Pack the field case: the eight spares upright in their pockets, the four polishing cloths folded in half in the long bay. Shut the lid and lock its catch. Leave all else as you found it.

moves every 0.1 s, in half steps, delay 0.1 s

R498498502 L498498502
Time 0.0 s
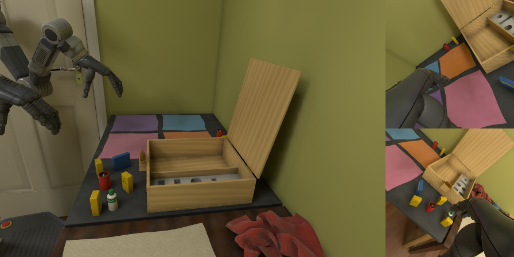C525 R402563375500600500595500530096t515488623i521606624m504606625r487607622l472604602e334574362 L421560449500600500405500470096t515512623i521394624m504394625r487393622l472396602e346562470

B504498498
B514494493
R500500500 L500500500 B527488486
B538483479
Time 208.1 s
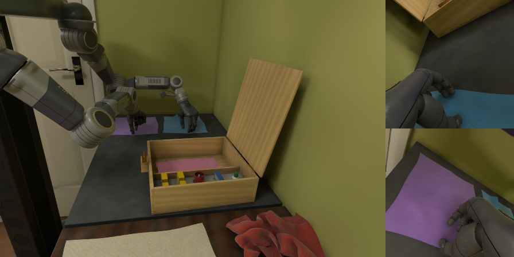C525 R436617495500600500509500600015t516526624i515570625m506543575r490540566l479539560e433569392 L500617507501600500436500577040t515481625i524426625m506426625r490459566l479461559e409569526

R501504472t498491501 L500504475
R502504478 L500504479i501496501
Rt499501500i500497500m500500499r500500499l500500499
Rt500510498i501491498m500500497r500500497l501500497
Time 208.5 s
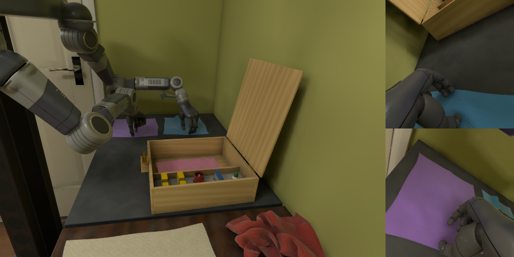C525 R437617491500600500509500600018t515524624i515570625m506543575r490540566l479539560e432570387 L500617503501600500436500576039t515479624i524426625m506425625r490459566l479461559e409570525

R499504494t501516496i502486497
Rt499498501i499503501m500500501r500500501l500500501 Lt500501500m500499501
Rt499493501l500500502
Rt499488502 Lt499502501
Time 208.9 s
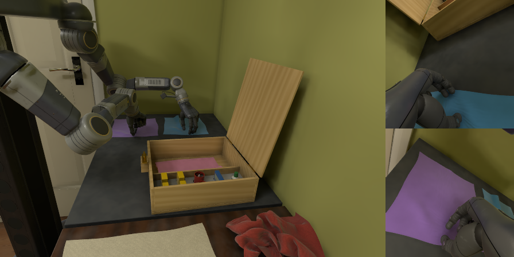C525 R437617490500600500509500600006t516532623i516563624m506543573r490540565l479539558e432571386 L501617503501600500436501576039t516479624i524426625m506425625r490459566l479461559e409570525

Rt499488502i499507501 Lm501499501
Rt499489502i499507501
Ri500505501 L497504495
Rt500491501
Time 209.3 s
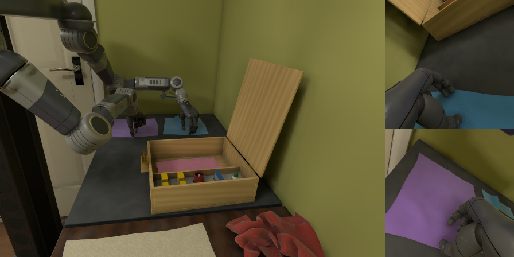C525 R437617490500600500509500600016t515525624i515570625m506543574r490540566l479539560e432571386 L501617503501600500436501576040t515480625i524425626m506425626r490459566l479461559e409570525

Rt500491501i500503500 Lm500499500
R498500496500502500500t500484501i500510500 L496500497501500502500t499508499i500489500m500492500
R497490499500506500500t500474499i499520499 L496490500501496502500t499519499i500479499m500481500
R496484505500510500500t501466496i500524499 L496484505500490500500t500527498i500469496m500470498
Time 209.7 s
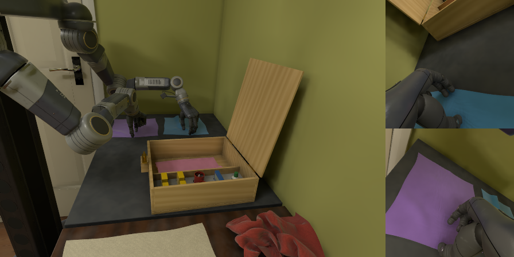C525 R437616490500600500510500599029t515516625i515576626m506543574r490540566l479539560e432571387 L500616503500600500435500576049t515484624i524419626m506422626r490459566l479461559e409570525

R495486507502514499500t500474497i500523499 L496486505500484500500t501526498i499478497m500471498
R496492509501516497500t500486498i501517498 L494492505500482500500t501516499i499492500m500485499
R494496510500518500500t499498500 L494496505500482500500i500499501
R494498510500518500500t500502501i500503499 L497496506500482500500i500501501m500502501e486504498
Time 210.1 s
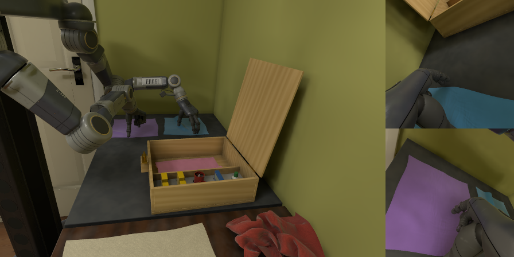C525 R436614492500600500521500598072t515486622i515604624m506543574r490540566l479539560e432571388 L500614504500600500427500568096t515512623i524394624m507392624r490459566l479461559e407571525

R494500510500518500500 L497498506502480499500
R495498512500518500500 L495498507502480499500
R497498511500518500500 L495498507500480500500
R496498509500518500500 L497496506500482500500
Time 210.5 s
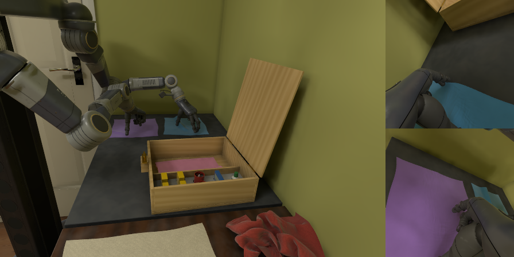C525 R436614495500600500534500594071t515488623i515605624m506543574r490540566l479539560e430571392 L499614506500600500417500556096t515513623i524394624m507394625r490459566l479461559e403573524

R494498510499518498500 L497496506500482500500
R495496512501518497500 L495498507500480500500
R495496512502518499500 L495498507500480500500
R494498510500518500500 L494498505500482500500
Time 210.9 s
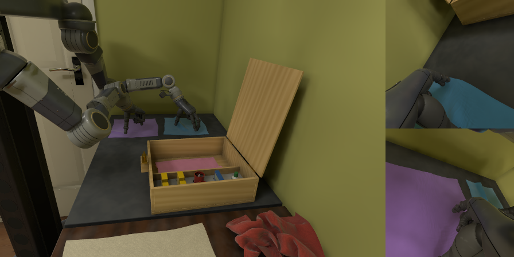C525 R435614498500600500547500588071t515488623i515605624m506543574r490540566l479539560e428571395 L499614508500600500410500543096t515513623i524394624m507394625r490459566l479461559e401575521

R496498509500520500500 L497496506502482499500
R494498510500518500500 L496498505502480499500
R494500510500518500500 L496500505500480500500
R497504506500516500500 L496502505500484500500e495504494
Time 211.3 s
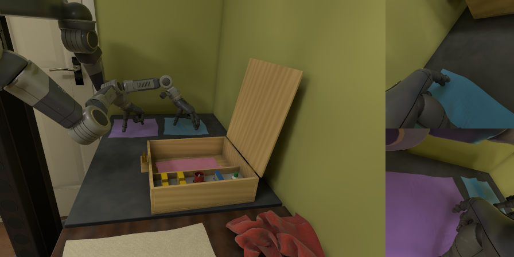C525 R434614500500600500559500581071t515488623i515605624m506543574r490540566l479539560e427570400 L498614510500600500404500529096t515513623i524394624m507394625r490459566l479461559e398577518

R497510504500512500500 L496508502500488500500
R498512501499508498500 L497512499500492500500
hold
hold
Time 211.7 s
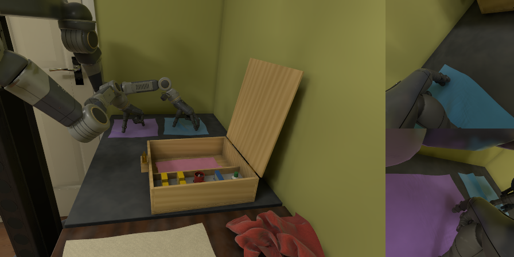C525 R434616501500600500566500575071t515488623i515605624m506543574r490540566l479539560e425570403 L498616510500600500402500521096t515513623i524394624m507394625r490459566l479461559e397579516

hold
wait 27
R499504498 L497502499
R499508498 L497506499
R497508499502500499500 L499506498501498497500
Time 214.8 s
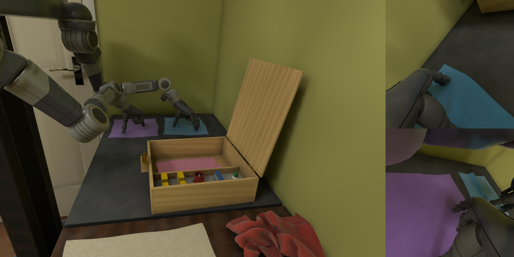C525 R434616501500600499566500575071t515488623i515605624m506543574r490540566l479539560e425570403 L498616510500600500402500522096t515513623i524394624m507394625r490459566l479461559e397579516

R497506499 L499506498
hold
L497502499
Lm499500500
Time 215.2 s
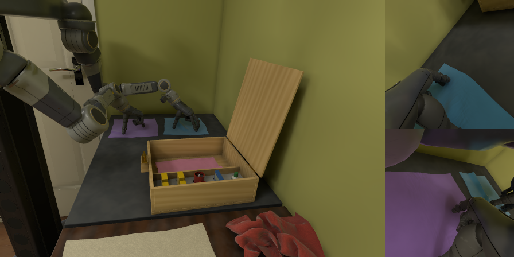C525 R434617501501600500566500575071t515488623i515605624m506543574r490540566l479539560e425571402 L498617510502600500402502521096t515513623i524394624m507394625r490459566l479461559e396580515

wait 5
R498502492 L499502494m499500501
R501502484e504502486 L501502488
R503502476 L502502478
R505502470 L503502471
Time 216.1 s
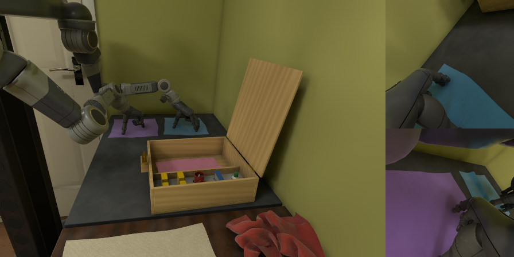C525 R434617500501600500566500576071t516488623i515605624m506543574r490540566l479539560e425571401 L498617510502600500402502521096t515513623i524394624m505395625r490459566l479461559e396580514

R503502467 L503502467m502498500
R505502466t497498499 L503502467m502498500
R505502466 L503502467m503498500
R506502468t496498499 L501502468
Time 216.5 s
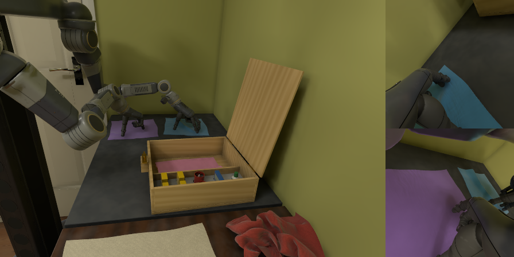C525 R435617494500600500566500575070t518489623i515605624m506543574r490540566l479539560e425573395 L499617505502600501402502520096t515513623i524394624m504394626r490459566l479461559e397581513

R504502469t496498499 L501502468m503498500
R503502467 L503502467
R505502466t496499499 L504502469m503499499
R506502468 L502502470
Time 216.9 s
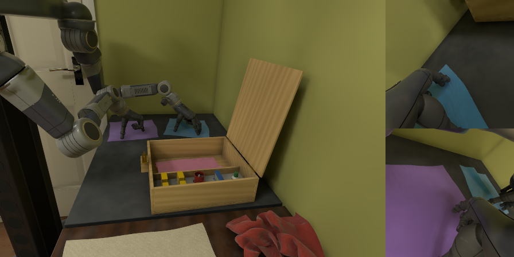C525 R436617488500600500566500575071t516488623i515605624m506543574r490540566l479539560e423576389 L500617499502600501402502520096t515513623i524394624m505393626r490459566l479461559e398581511

R506502468 L502502470t500499500e509498504
R506502468 L502502470m502499500
R504500473t498499499 L502502474
R500500479t498500499 L500502479t502499501
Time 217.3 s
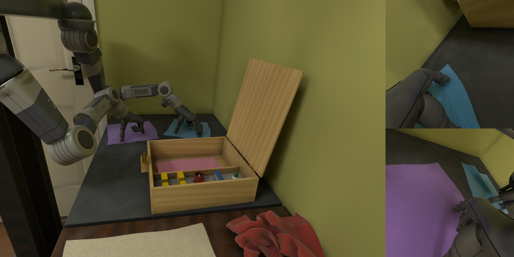C525 R437617481500600500566499575071t514488622i515605624m506543574r490540566l479539560e421579383 L501617494502600501402502520096t514513623i524394624m507394625r490459566l479461559e400581511

R501502488t499501499 L500502487
Rt498503500
R501500497t498504501 Lm501499501
Rt497504501 Lt502499500
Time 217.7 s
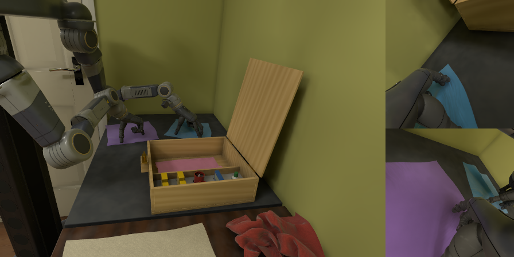C525 R438618479501600500566499575071t514488622i515606623m506543574r490540566l479539560e420580381 L501617491502600501402502520096t514512623i524394624m507393625r490459566l479461559e400582510

hold
hold
hold
hold
